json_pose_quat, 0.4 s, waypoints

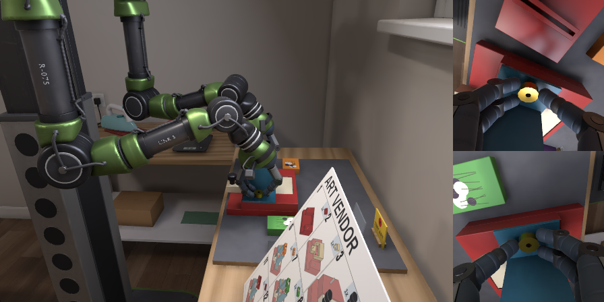R 455 -77 81, 2 22 -98, -99 11 1, 20, tips 0 -20 144, 12 17 145, -12 17 146. L 457 96 80, 6 -22 -97, 95 31 -1, 21, tips 0 20 144, 12 -18 146, -12 -18 146. Base. Camera 479 -817 506, -13 91 -39, 99 12 -5
{"right": {"position": [0.455, -0.077, 0.081], "rotation": [0.080, -0.664, 0.740, 0.076], "gripper": 0.020, "thumb": [0.000, -0.020, 0.144], "index": [0.012, 0.017, 0.145], "middle": [-0.012, 0.017, 0.146]}, "left": {"position": [0.457, 0.096, 0.080], "rotation": [0.089, 0.581, 0.806, -0.072], "gripper": 0.021, "thumb": [0.000, 0.020, 0.144], "index": [0.012, -0.018, 0.146], "middle": [-0.012, -0.018, 0.146]}, "base": [0.000, 0.000, 0.000]}

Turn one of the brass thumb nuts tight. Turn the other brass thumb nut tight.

{"right": {"position": [0.456, -0.077, 0.081], "rotation": [0.084, -0.667, 0.737, 0.075], "gripper": 0.000, "thumb": [0.000, 0.004, 0.133], "index": [0.012, -0.003, 0.137], "middle": [-0.012, -0.003, 0.137]}, "left": {"position": [0.459, 0.096, 0.081], "rotation": [0.092, 0.576, 0.809, -0.069], "gripper": 0.000, "thumb": [0.000, -0.005, 0.132], "index": [0.012, 0.003, 0.137], "middle": [-0.012, 0.005, 0.137]}}
